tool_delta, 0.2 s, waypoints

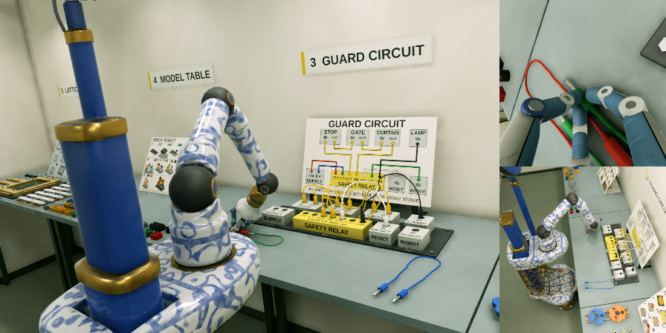R -117 564 1426, -52 73 45, 54 69 -49, 9, tips 0 -11 147, 13 6 148, -13 3 147. Base. Camera 1322, -3 24 97, 99 12 0

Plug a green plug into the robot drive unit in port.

R500501502501501499491t500507497i489495494m512497495 B500500500
